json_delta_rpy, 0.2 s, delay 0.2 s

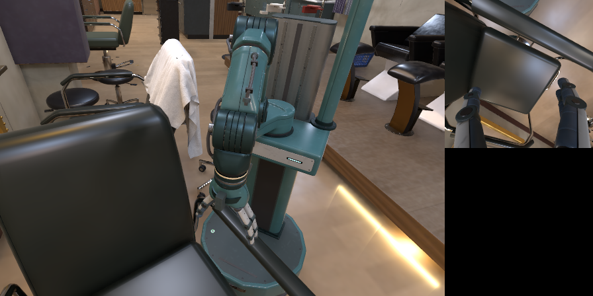R 504 42 893, 0 0 -100, 0 100 0, 106, tips 0 -63 122, 10 62 123, -10 62 123. Camera 837 173 1329, -75 -34 -56, -45 89 6

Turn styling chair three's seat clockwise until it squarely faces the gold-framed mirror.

{"arm": {"position": {"x": -0.2, "y": 0.1, "z": 17.9}}}
